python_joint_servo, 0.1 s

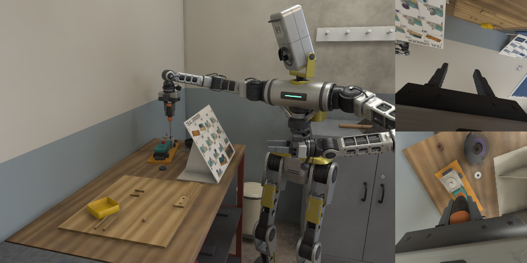R joints 88 108 -76 83 -91 101 137, 224 -651 214, 0 0 -100, -30 95 0, 29. L joints 61 63 -90 128 -84 -15 149, 409 46 215, 50 -87 0, 87 50 0, 60. Torso joints 465. Base. Camera 1433 539 584, -74 -61 -27, -63 77 -1
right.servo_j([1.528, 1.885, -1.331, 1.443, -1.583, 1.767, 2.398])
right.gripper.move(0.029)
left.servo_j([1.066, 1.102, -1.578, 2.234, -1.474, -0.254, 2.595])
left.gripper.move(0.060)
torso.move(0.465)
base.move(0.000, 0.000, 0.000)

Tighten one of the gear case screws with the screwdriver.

right.servo_j([1.514, 1.887, -1.320, 1.440, -1.576, 1.762, 1.931])
right.gripper.move(0.019)
left.servo_j([1.065, 1.101, -1.579, 2.232, -1.476, -0.255, 2.596])
